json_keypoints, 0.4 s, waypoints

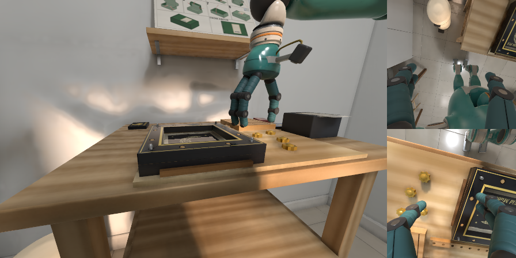R 404 -285 884, 0 1 -100, -11 99 1, 96, tips 0 -58 146, 12 54 147, -12 56 147. L 359 192 1070, 0 0 -100, 0 -100 0, 126, tips 0 75 145, 12 -74 147, -12 -74 147. Base. Camera 178 -35 925, 91 -36 -22, -37 -93 0
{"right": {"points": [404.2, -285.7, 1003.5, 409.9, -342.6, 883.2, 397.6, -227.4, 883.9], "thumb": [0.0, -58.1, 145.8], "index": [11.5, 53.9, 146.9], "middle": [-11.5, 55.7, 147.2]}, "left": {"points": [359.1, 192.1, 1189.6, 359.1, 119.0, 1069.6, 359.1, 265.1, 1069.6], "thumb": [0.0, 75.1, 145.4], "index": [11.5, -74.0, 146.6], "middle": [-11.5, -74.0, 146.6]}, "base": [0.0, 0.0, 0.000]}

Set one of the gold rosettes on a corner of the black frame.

{"right": {"points": [424.8, -311.3, 1000.6, 441.9, -352.3, 880.5, 407.7, -269.6, 880.7], "thumb": [0.0, -47.3, 145.8], "index": [11.5, 34.9, 135.5], "middle": [-11.5, 38.9, 140.5]}, "left": {"points": [359.4, 192.0, 1189.7, 359.4, 118.9, 1069.7, 359.4, 265.0, 1069.7]}, "base": [0.1, 0.0, 0.000]}
